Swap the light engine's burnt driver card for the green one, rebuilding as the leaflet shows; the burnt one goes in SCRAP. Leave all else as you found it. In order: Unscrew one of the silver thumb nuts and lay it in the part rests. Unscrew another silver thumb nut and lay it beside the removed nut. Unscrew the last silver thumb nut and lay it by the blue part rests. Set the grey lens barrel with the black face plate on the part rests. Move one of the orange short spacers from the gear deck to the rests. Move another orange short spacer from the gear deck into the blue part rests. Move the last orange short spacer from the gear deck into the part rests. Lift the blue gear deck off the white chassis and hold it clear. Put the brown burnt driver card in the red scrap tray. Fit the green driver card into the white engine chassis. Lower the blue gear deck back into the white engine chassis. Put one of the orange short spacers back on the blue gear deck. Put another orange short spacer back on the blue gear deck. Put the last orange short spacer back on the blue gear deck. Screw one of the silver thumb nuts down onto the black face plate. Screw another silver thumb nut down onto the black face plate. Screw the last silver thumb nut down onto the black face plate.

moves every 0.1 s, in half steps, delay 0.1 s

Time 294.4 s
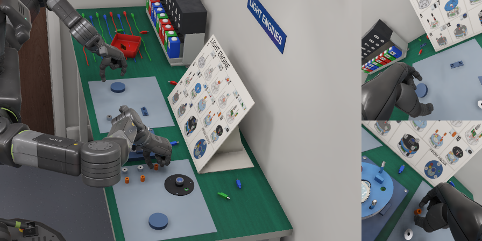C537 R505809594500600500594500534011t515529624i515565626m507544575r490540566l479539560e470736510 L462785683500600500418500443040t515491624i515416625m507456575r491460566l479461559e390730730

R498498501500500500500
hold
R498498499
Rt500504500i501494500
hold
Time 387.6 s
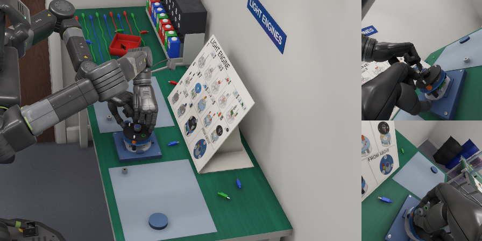C537 R497792622501600497535497406012t515528624i515565626m506545563r490543556l478541551e467721578 L480798630545584470430554546028t515483625i515423626m506456575r490460566l479461560e409752725

R500496500501398502500t500501500i499501500m500500503r500499502l501498502
R499494498499398502500t500501500m500498507r500498506l500498505
R497498497499404502500m500497506r500498504
R497498497498436501500m500499506r500497504
R499498498500474500500i500499499m500501504r500499505l501500502
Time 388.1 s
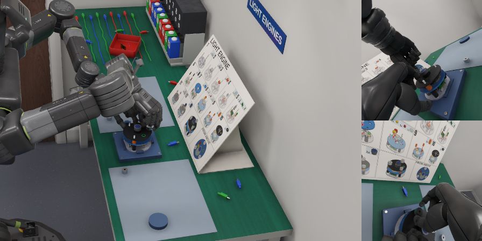C537 R497792623501600497593498464012t515528624i515567626m506543569r490541560l478539555e472720559 L480798630545584470430554546028t515483625i515423626m506456575r490460566l479461560e409753726

Rm500501504
Rl501500502
Rm500500502r500500502l500500502
Rt500505500i500496500r500500501l500500503 Li500504499
R498500499l500500502
Rt500505500i500496500
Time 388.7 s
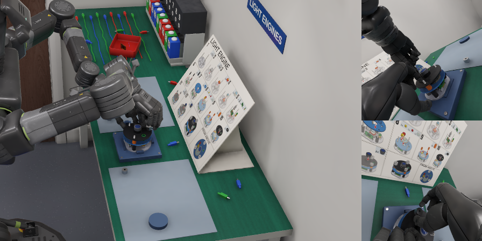C537 R497792623501600497595498469010t515529624i515565625m507543574r490540566l479539559e472719556 L480798630545584470430554546028t515483625i515423625m506456575r490460566l479461560e409753726

Rt500499500i500496500
Ri500496500
R499500498500502500500t500503499i500499499 Li500505500
R498500499500522500500t501508498i501495498m500500499r500500499l500500499
R498500499501558498500t501512497i501491497m500500497r500500497l501500497
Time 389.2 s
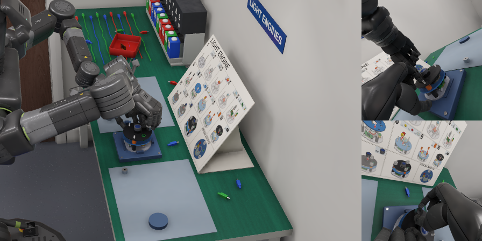C537 R497793623501600497595498468007t515531624i515561625m507544574r490540566l479539560e472719557 L480798630545584470430554546029t515483625i515423625m506456575r490460566l479461560e409753726

R499498498501588498500t501512497i501489497e491516567
R499498498501600498500i502490497m500500497r500500497l501501497
R499498498501602498500t503511497m500500497r500500497l501500498e497544563
R498498499501600498500m500500497r500500497l500500498e506568550 Li501505500
R499498496501600498500m500500497r500500497l500500498e497548549
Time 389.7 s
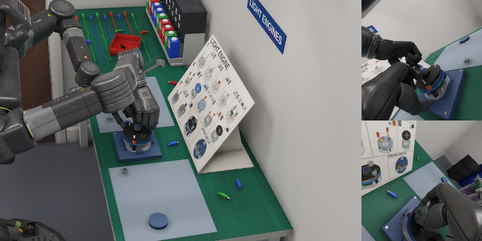C537 R497793623501600498546497411004t513533624i516560625m507544570r490540561l479540555e471725571 L480798630545584470430554546029t515483625i515423625m506456575r490460566l479461560e409753726

R499500496501602498500e483516550
R499498498501590496500m500500497r500501497l500501498e477494550
R499498498499572498500e468478548
R499498496500558500500t504511497m500500497l500501498e459464553
R499498496501552498500m500500497r499501499e452460559
